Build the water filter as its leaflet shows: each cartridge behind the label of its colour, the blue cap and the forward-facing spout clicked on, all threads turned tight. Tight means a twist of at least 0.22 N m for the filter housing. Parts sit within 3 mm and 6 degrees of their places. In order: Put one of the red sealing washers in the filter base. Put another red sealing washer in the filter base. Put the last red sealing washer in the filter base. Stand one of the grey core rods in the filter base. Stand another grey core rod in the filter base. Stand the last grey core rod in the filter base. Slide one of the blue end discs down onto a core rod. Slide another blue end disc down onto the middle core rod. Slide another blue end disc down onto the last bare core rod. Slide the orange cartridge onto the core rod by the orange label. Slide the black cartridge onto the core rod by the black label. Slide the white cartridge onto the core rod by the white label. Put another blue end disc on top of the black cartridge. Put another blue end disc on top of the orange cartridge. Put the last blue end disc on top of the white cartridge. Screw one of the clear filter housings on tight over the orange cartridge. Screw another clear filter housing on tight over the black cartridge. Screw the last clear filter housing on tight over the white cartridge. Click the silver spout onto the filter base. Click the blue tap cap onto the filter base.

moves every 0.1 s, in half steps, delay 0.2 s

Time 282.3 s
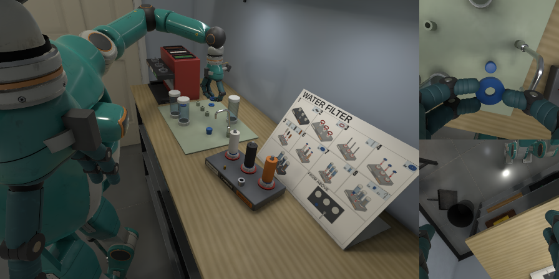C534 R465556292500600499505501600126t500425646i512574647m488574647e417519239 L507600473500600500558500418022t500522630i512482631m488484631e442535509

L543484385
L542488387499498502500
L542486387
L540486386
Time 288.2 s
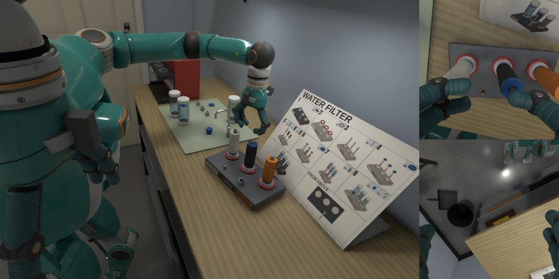C534 R465556292500600499505500600126t500425646i512574647m488574647e417519239 L534599419500600500559500419037t500528630i512473631m488473631e486549475

L473504618
L473506618
L474506616
L476506617
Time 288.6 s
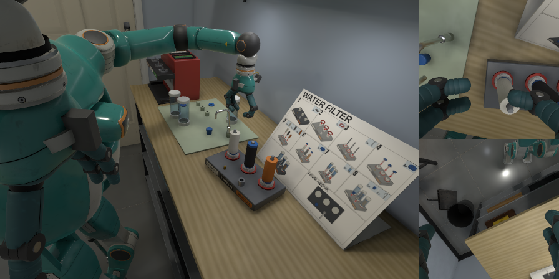C534 R465556292500600500505500600126t500425646i512574647m488574647e417519239 L529598444500600500559500419038t500528630i512473631m488473631e472546492

L475506619500498500500
L474506616
L474508616
L474510616
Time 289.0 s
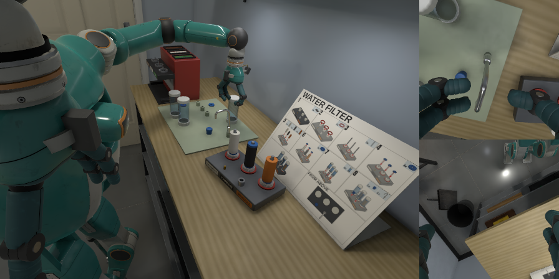C534 R465556292500600500505500600126t500425646i512574647m488574647e417519239 L523600469500600499560500420038t500528630i512473631m488473631e457543503

L474512616
L473518618
L475522614
L475528614503498499500
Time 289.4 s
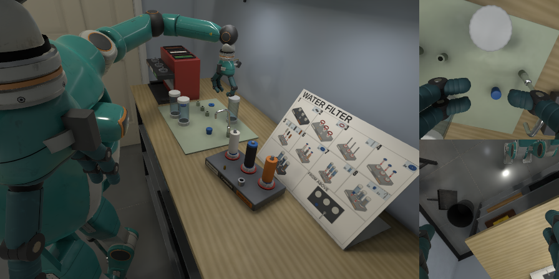C534 R465556292500600499505500600126t500425646i512574647m488574647e417519239 L517602494500600499560499420038t500528630i512473631m488473631e444538509

L476536608
L476546606
L479556601
L480566588e511528501
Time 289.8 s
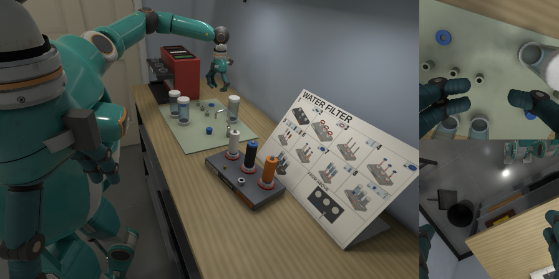C534 R465556292500600499505501600126t500425646i512574647m488574647e417519239 L512608518500600500560500420038t500528630i512473631m488473631e439537511

L484572572e516534499
L488580554e519544498
L492582536e520546496
L495570520
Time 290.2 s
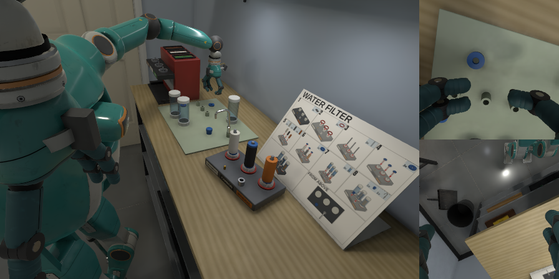C534 R465555292500600499505501600126t500425646i512574647m488574647e417519239 L508621537500600499560499420038t500528630i512473631m488473631e441543511

L498550510
L498524504
hold
hold
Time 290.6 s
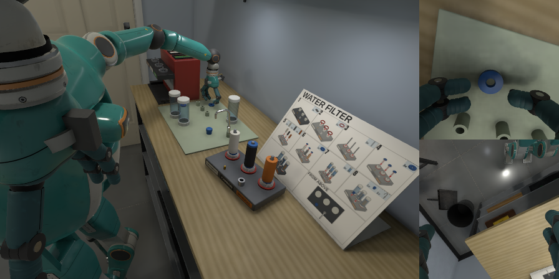C534 R465555292500600499505501600126t500425646i512574647m488574647e417520239 L506636542500600500560499420038t500528630i512473631m488473631e444552510

L503500499
L505502498
L508504497
L505508498
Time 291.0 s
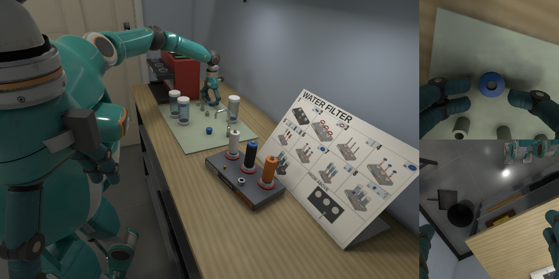C534 R465555292500600499505501600126t500425646i512574647m488574647e417520239 L507637542500600500560500420038t500528630i512473631m488473631e444553510

L503510499
L500510500
L500510500
L500510500
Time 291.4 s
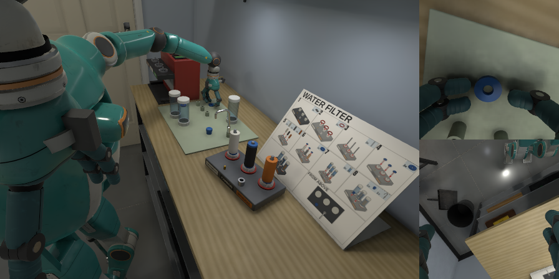C534 R465556292500600499505501600126t500425646i512574647m488574647e417520239 L508639542500600500560500420038t500528630i512473631m488473631e446554509

L500510500
L500510500
L500510500
L501500498
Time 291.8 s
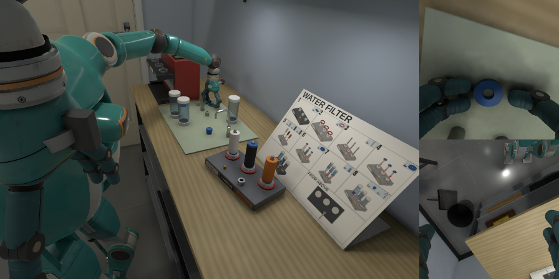C534 R465556292500600499505501600126t500425646i512574647m488574647e417520239 L507640542500600500560500420038t500528630i512473631m488473630e446555509

L501498498
hold
hold
L500500500
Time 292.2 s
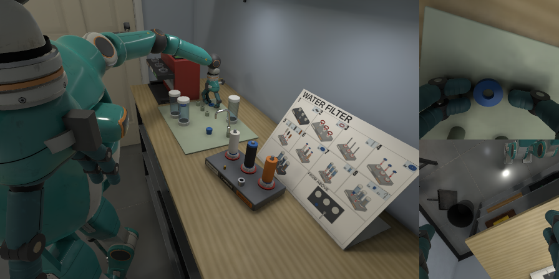C534 R465556292500600499505501600126t500425646i512574647m488574647e417520239 L508640542500600500560500420038t500528630i512473631m488473630e446555509

hold
Lt500493500i500505500m500505500
hold
Li500505500m500505500
Li500505500m500505500
Li500505500m500505500
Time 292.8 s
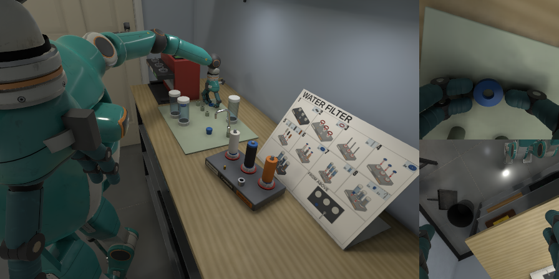C534 R465555292500600499505501600126t500425646i512574647m488574647e417520239 L508640542500600500560500420030t500524630i512476631m488476631e446555509

Lt500499500i500505500m500505500
Lt500503500i500499500m500505500
Lm500505500
Lt500499499i500501499m500500499
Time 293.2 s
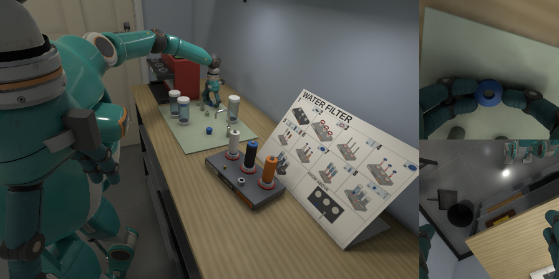C534 R465555292500600499505501600126t500425646i512574647m488574647e417520239 L508640542500600500560500420024t500522630i512480631m488481631e446555509

Lt500495498i500504499m500500499
hold
Lt500497499
L500498500m500502499
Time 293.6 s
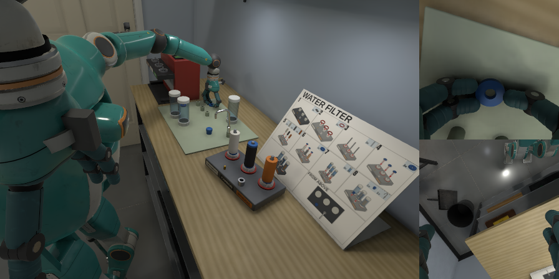C534 R465556292500600499505501600126t500425646i512574647m488574647e417520239 L508640542500600500560500420023t500523629i512481630m488483630e446555509

L500496500t500497499i500503499
L500496500i500504499m500503499
L500496500t500496499
L500492500
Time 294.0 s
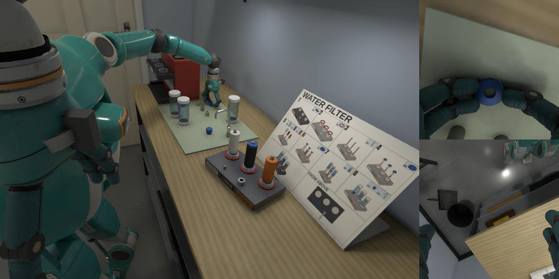C534 R465556292500600499505501600126t500425646i512574647m488574647e417520239 L508640542500600500560500420022t500522629i512481631m488483630e446555509

L500488500i500504498m500503499
L500488500
hold
hold
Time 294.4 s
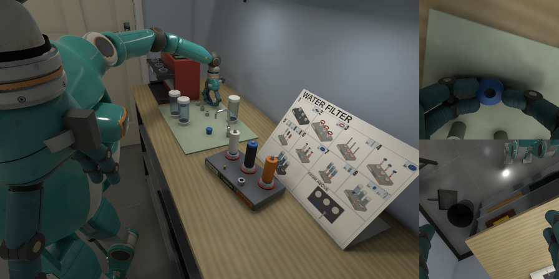C534 R465555292500600499505501600126t500425646i512574647m488574647e417520239 L508638542500600500560500420022t500522630i512482631m488483630e445554509

hold
hold
L502474496
L502446490
L507422477
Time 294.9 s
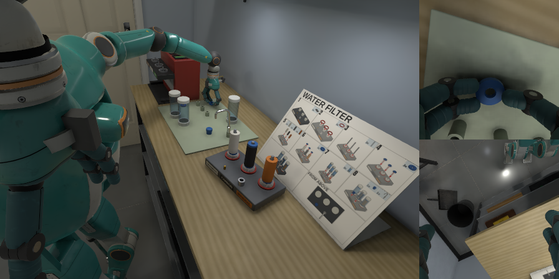C534 R465556292500600499505501600126t500425646i512574647m488574647e417520239 L507637542500600500560500420022t500522630i512482630m488484630e445553509

L510416460
L513418440
L519422423
L522432406
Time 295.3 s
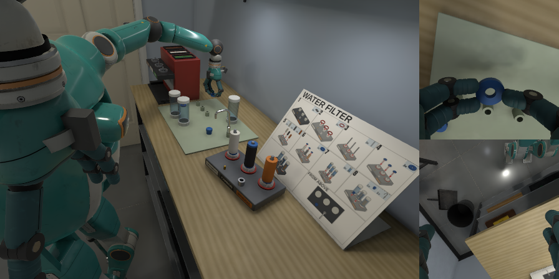C534 R465555292500600499505501600126t500425646i512574647m488574647e417520239 L509621535501600500560500420022t500522630i512482630m488484630e442545510

L525442397t500495497i500505498
L528452389t500494497
L529460383t500495497
L529470383497502501500
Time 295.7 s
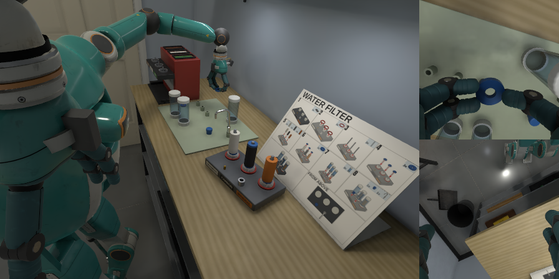C534 R465556292500600499505501600126t500425646i512574647m488574647e417520239 L514607515501600501560500420022t500522630i512482630m488484630e440537510

L530474381
L530478379
L529482379e558514475
L529486379e564514468
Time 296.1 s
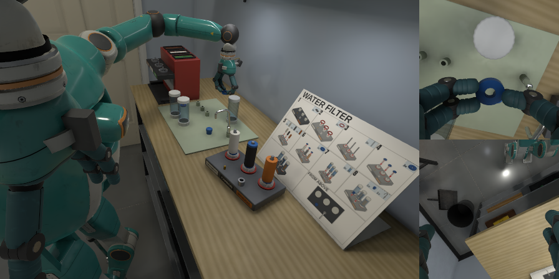C534 R465556292500600499505501600126t500425646i512574647m488574647e417520239 L520600490500600500560500420022t500522630i512482630m488483630e446539508

L529488379
L529492379499502502500
L529490379
L529490379
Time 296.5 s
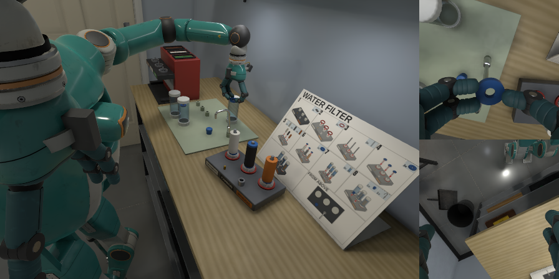C534 R465556292500600499505501600126t500425646i512574647m488574647e417519239 L526597464500600500560500420022t500522630i512482630m488483630e460542502

L529490379
L530490379
L529490377
L529490379
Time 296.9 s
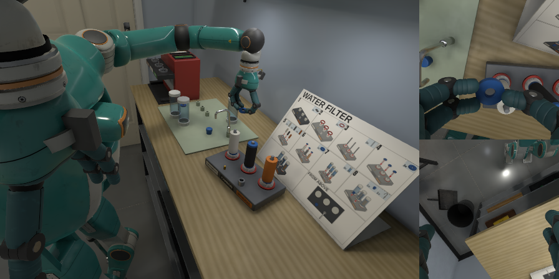C534 R465555292500600499505501600126t500425646i512574647m488574647e417519239 L533595438500600500559500419022t500522630i512482630m488483630e476546489

L529490379500502500500
L528494380
L528500380
L525514390
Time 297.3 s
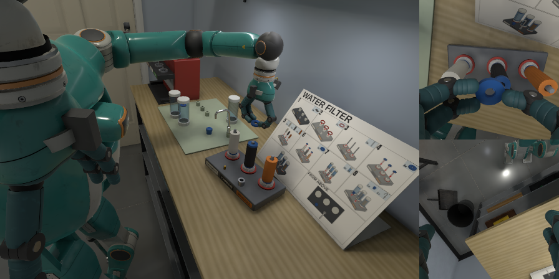C534 R465555292500600499505501600126t500425646i512574647m488574647e417519239 L539593412499600500558501419022t500522630i512482630m488483630e489547469

L523528405t500494497
L516542439
L508544469499502497500
L503530488
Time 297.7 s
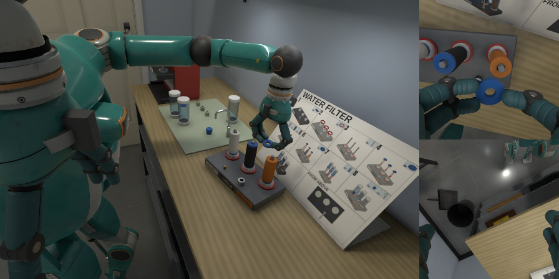C534 R465556292500600499505501600126t500425646i512574647m488574647e417519239 L544597390499600500558501419022t500522630i512482630m488483630e496548447

hold
L500500500
hold
hold
hold
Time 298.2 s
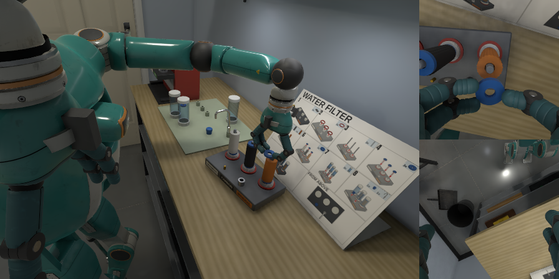C534 R465555292500600499505501600126t500425646i512574647m488574647e417519239 L545602387500600500558500418022t500522630i512482630m488483631e497551443

L502500501
L505500504
L508502506
L510502507
L508502506
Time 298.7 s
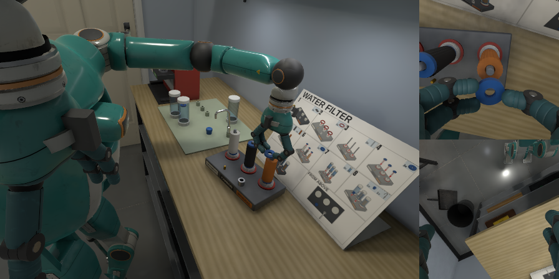C534 R465556292500600499505501600126t500425646i512574647m488574647e417519239 L546602388500600500558500418022t500522630i512482630m488483631e497551443

L508500506
L510502507
L508504506
L506506505
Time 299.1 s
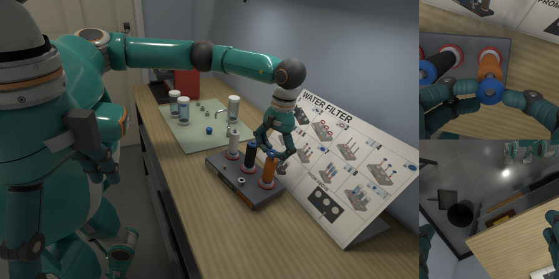C534 R465556292500600499505501600126t500425646i512574647m488574647e417519239 L548603389500600500558500418022t500522630i512482630m488483631e497551443

L506508505
L505508504
L502510501
L500512500
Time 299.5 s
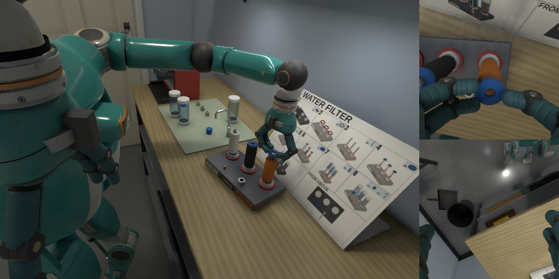C534 R465556292500600499505501600126t500425646i512574647m488574647e417519239 L549604390500600500558500418022t500522630i512482630m488483631e497551443

L498512499
L498510499
L500510500
L500512500
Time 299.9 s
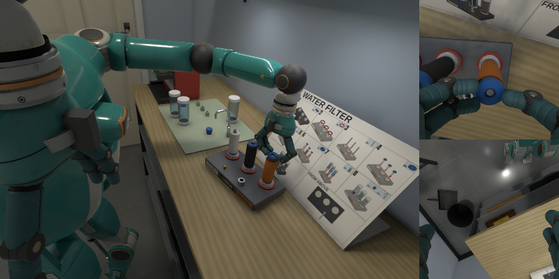C534 R465556292500600499505501600126t500425646i512574647m488574647e417519239 L549606390500600500558500418022t500522630i512482630m488483631e497552443

L500512500
L500508500
L500498500t500495498i500506497m500503499
hold
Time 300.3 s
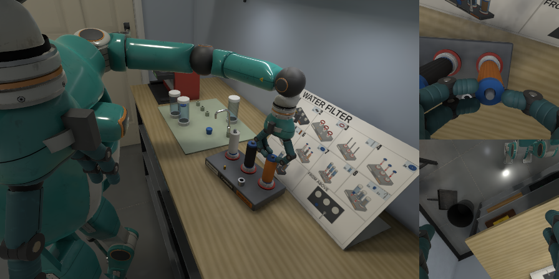C534 R465555292500600499505501600126t500425646i512574647m488574647e417519239 L549608390500600500558500418022t500521629i512481631m488483631e497553443

hold
hold
hold
L500500500
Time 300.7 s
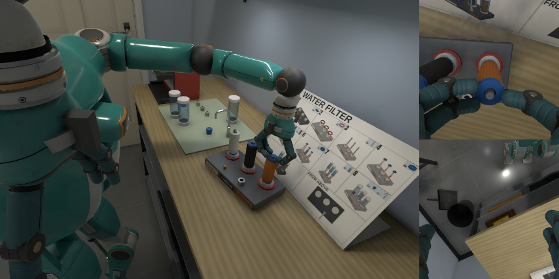C534 R465556292500600499505501600126t500425646i512574647m488574647e417519239 L549608390500600500558500418022t500522630i512481631m488483631e497553443

Lt500497499i500503499m500501500
Lt500499500i500501500m500501500
Lt500501500i500499500m500498500
Lt500503500i500497500m500497500
Lt500505500i500495500m500495500
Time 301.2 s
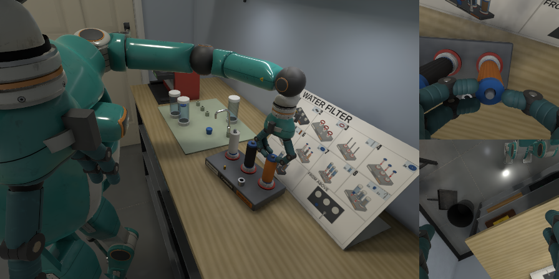C534 R465555292500600499505501600126t500425646i512574647m488574647e417519239 L549608390500600500558500418022t500522630i512481631m488483631e497553443

Lt500505500i500494500m500492500
Lt500503500i500496500m500494500
Lt500501500
hold
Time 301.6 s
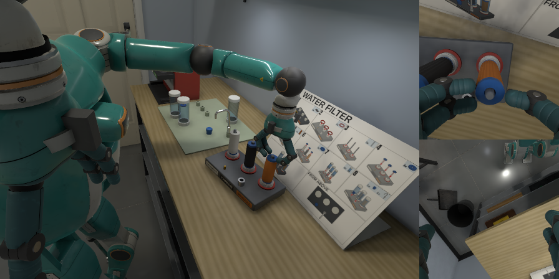C534 R465556292500600499505501600126t500425646i512574647m488574647e417519239 L549608390500600500558500418031t500526630i512477631m488479631e497553443

Lt500499500
L498488504
L492466512500502500500
L483450532500508500500t500502500i500498500m500498500
L467450560500516500500
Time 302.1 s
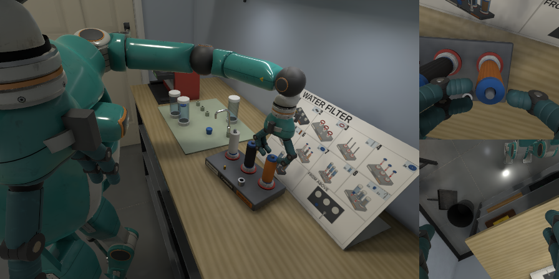C534 R465556292500600499505501600126t500425646i512574647m488574647e417519239 L549607390500600500558500418034t500526630i512475631m488475631e497553443

L455460585500522500500
L448472601500526500500
L442484608499528502500
L442492610501528503500
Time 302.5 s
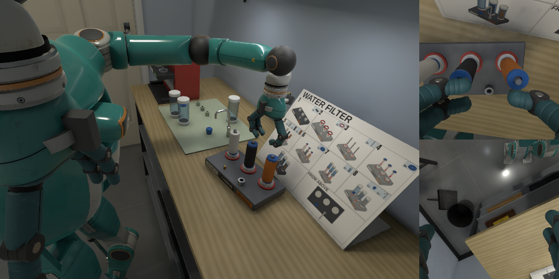C534 R465556292500600500505500600126t500425646i512574647m488574647e417519239 L543597402501600500549500413037t500528630i512473631m488473631e494548458

L442494610501528503500
L442494610501528503500
L441494611499530502500
L440494609499530502500
